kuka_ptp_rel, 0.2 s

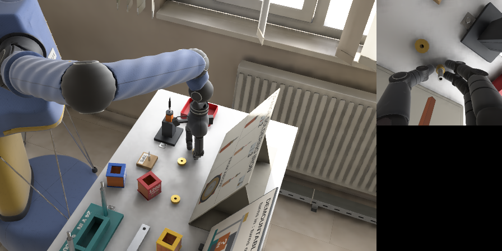R joints -39 129 35 120 -66 20 57, 638 -405 24, -1 0 -100, -1 100 0, 22, tips 0 -23 177, 15 22 178, -15 22 178. Torso joints 492. Camera 409 -1487 1182, 13 71 -69, 99 -13 5

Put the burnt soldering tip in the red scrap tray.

PTP_REL {A1 1.18, A2 0.22, A3 0.12, A4 -0.20, A5 -0.68, A6 1.21, A7 -0.23}
GRIP(21.8)
